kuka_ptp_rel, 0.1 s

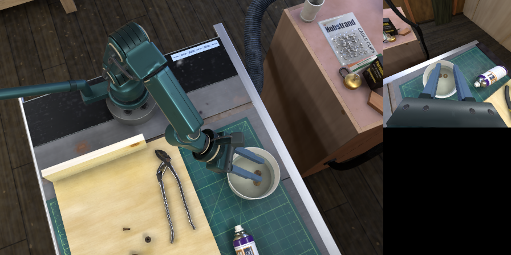R joints -18 19 105 69 32 88, 340 213 148, 42 65 -63, 83 -55 -1, 31. Camera 455 1 922, -32 13 -94, 37 93 0

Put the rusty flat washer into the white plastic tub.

END
